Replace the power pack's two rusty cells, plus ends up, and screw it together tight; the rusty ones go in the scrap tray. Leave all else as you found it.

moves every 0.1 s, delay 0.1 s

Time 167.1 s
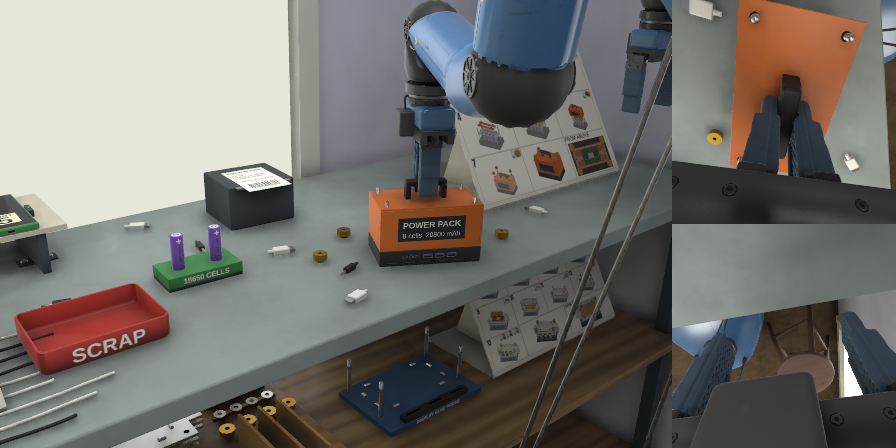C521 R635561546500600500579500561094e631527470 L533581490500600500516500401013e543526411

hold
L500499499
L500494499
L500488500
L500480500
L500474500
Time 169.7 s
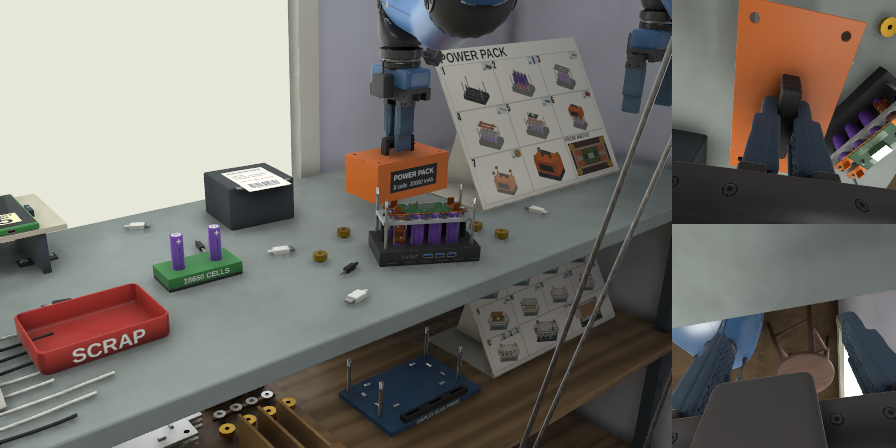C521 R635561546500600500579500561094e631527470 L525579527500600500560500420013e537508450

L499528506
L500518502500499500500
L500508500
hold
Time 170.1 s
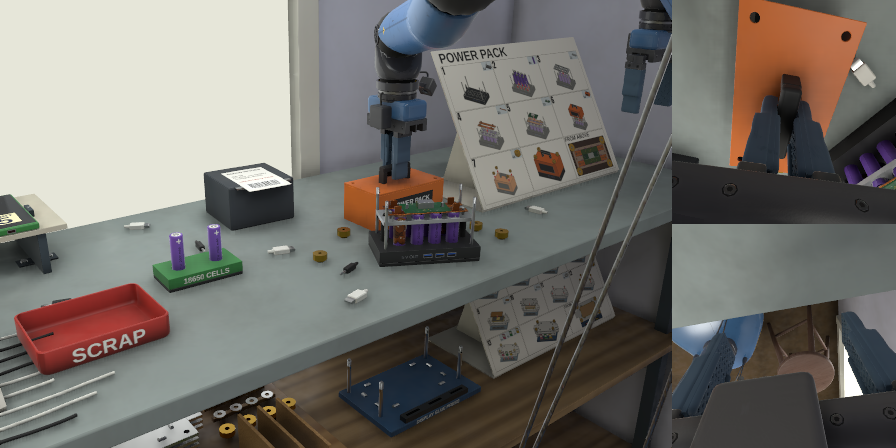C521 R635561547500600500579500561094e631527470 L525587529500600500562500422013e536503454

L500500499
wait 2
L500500500500500500540
L500500500500500500540
L500500499500500500540
L500500499500500500540
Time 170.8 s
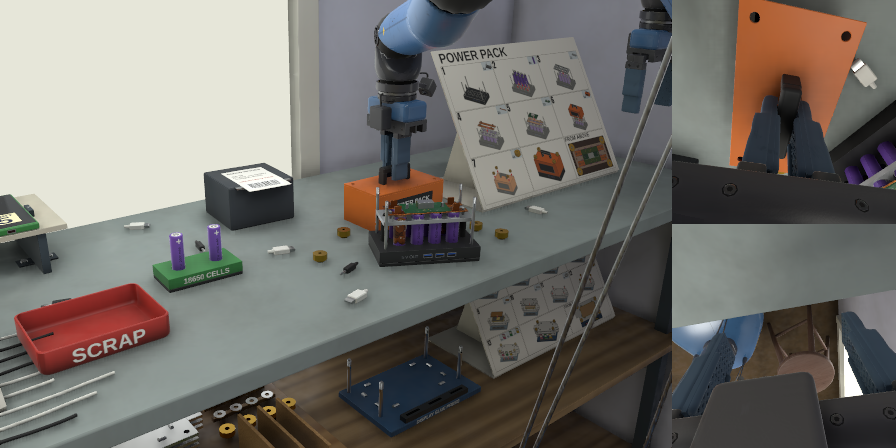C521 R635561546500600500579500561094e631527470 L525587529500600500562500422013e536503454

L500500500500500500540
L500500500500500500540
L500500500500500500532
hold
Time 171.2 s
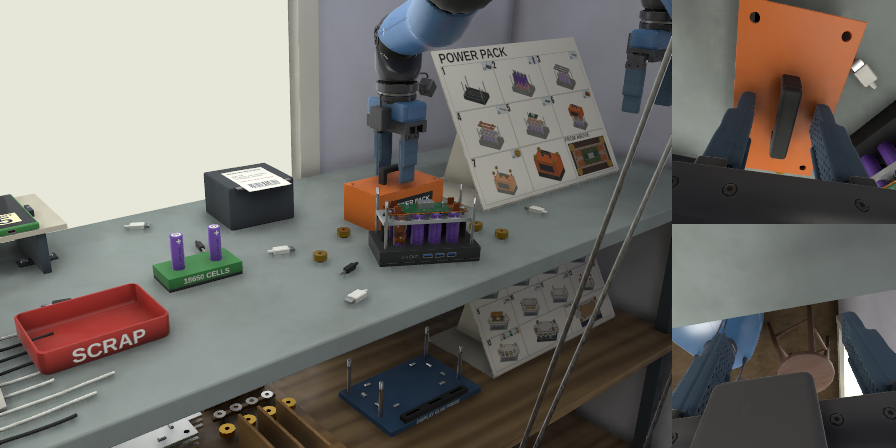C521 R635561546500600500579500561094e631527470 L525588529500600500562500422053e536503454

hold
hold
L500497499
L501487498500501500500
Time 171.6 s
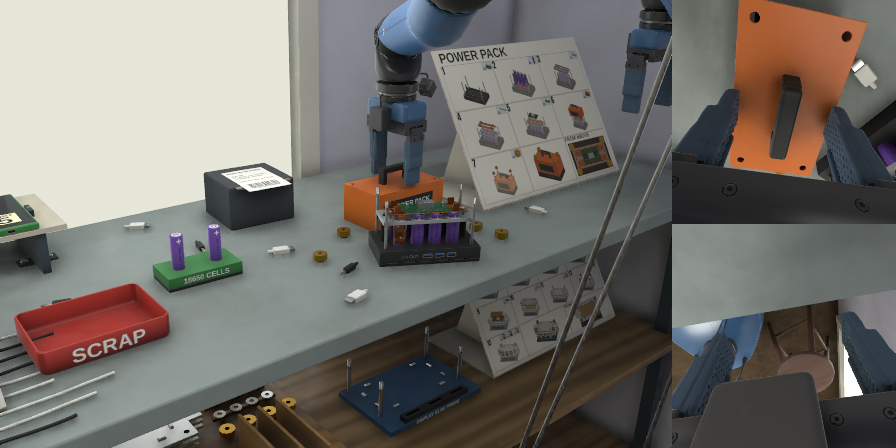C521 R635561546500600500579500561094e631527470 L525588529500600500562500422072e536504454

L502478493500503500500
L504477480500508500500
L506481465500513500500
L508485452500517500500
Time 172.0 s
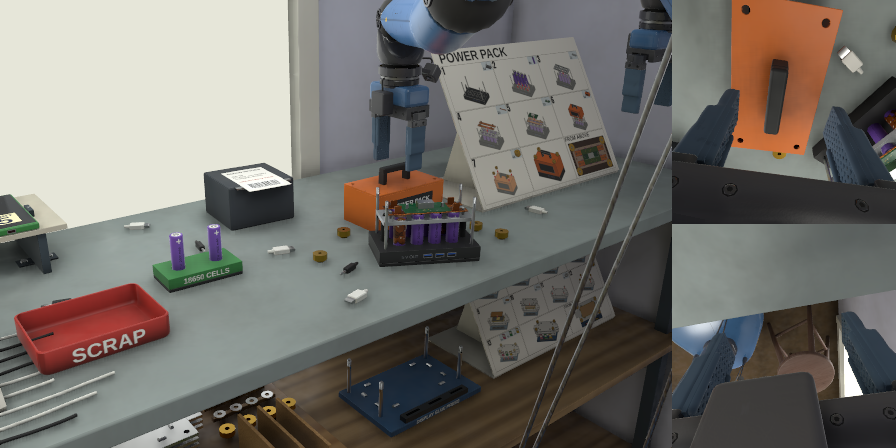C521 R635561547500600500579500561094e631527470 L526579523500600500555500416072e538513442

L509489444500520500500
L510491442499521500500
L510493445499521500500
L507500459499516500500
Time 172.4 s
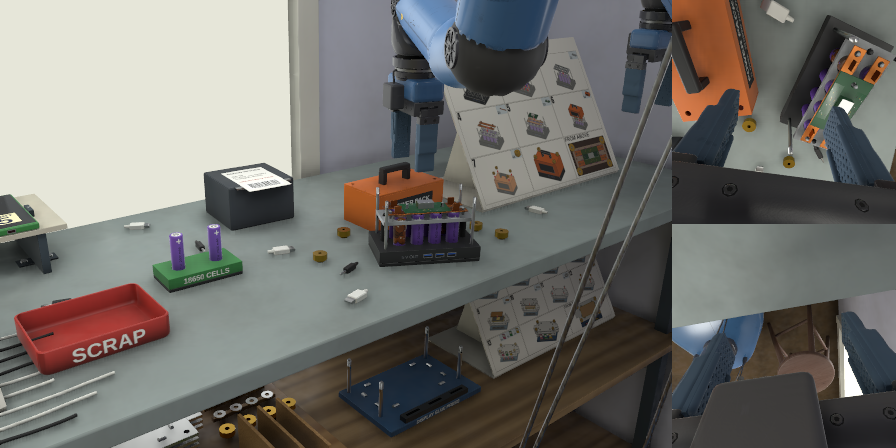C521 R635561546500600500579500561094e631527470 L530574499500600501528501404072e542524418

L504509475499509500500
L503511489499504500500
L503508497
L502504500
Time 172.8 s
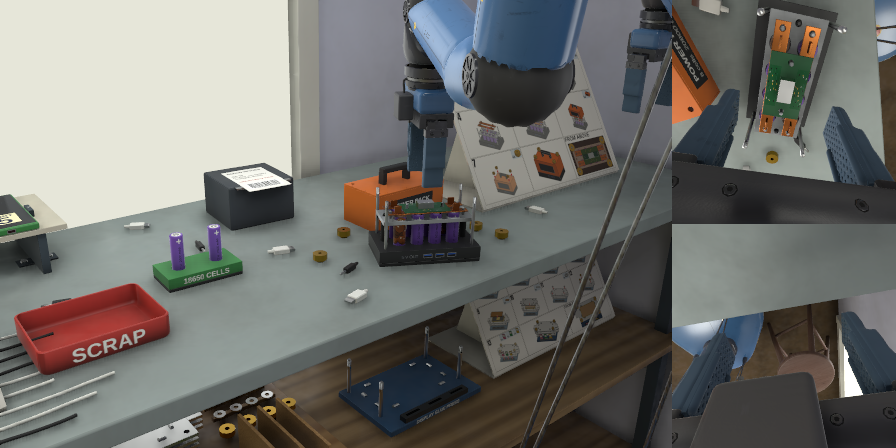C521 R635561546500600500579500561094e631527470 L532576490500600500515500401072e543526411

hold
hold
hold
hold
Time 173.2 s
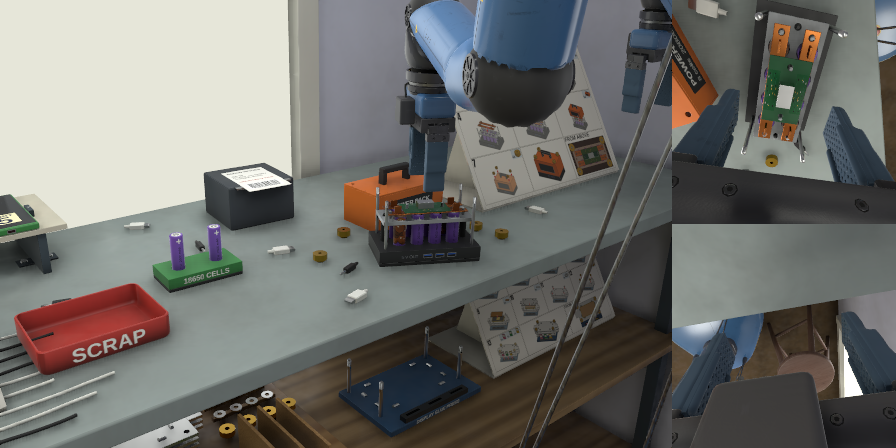C521 R635561546500600500579500561094e631527470 L533577490500600500515500401072e543526411

L500507499
L500514499
L500518499
L500518499500501500500
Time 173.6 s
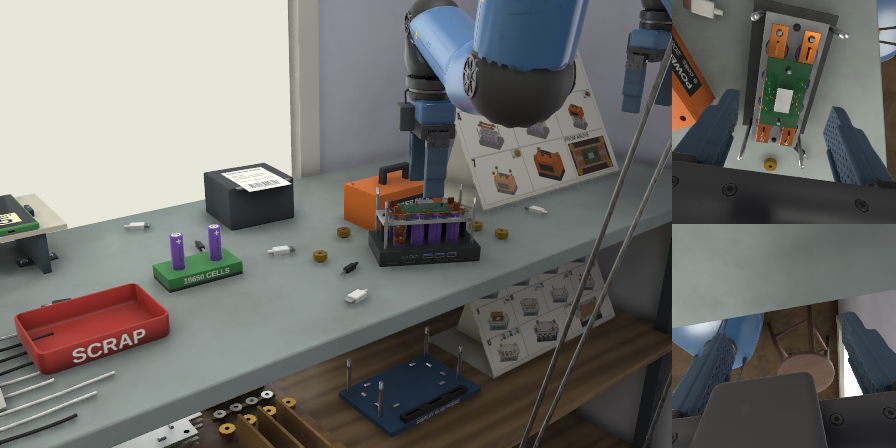C521 R635561546500600500579500561094e631527470 L533581490500600500515500401072e543526410

L500517499
L500516500
L500513500
L500509500
